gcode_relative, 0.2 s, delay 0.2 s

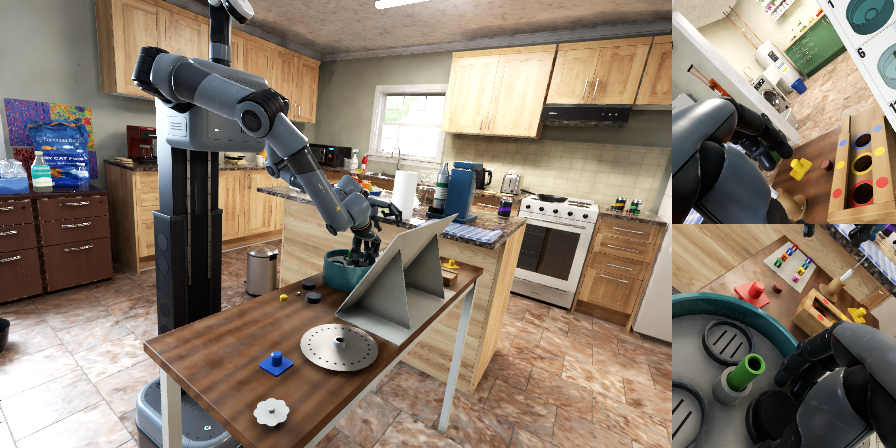R 509 196 82, 1 0 -100, 7 100 0, 50, tips 17 13 124, 26 79 125, 6 79 125, -13 40 63. L 475 458 156, 37 21 -90, -85 -32 -42, 58, tips 17 -9 124, 27 -84 125, 6 -84 124, -13 -40 66. Camera 955 -721 451, -51 83 -24, 84 54 9

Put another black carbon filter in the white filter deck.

T1 G91 G1 X0.1 Y0.2 Z2.8 A0.0 B0.0 C0.0 S49.1
T2 G91 G1 X0.0 Y0.0 Z0.0 A0.0 B0.0 C0.0 S58.5
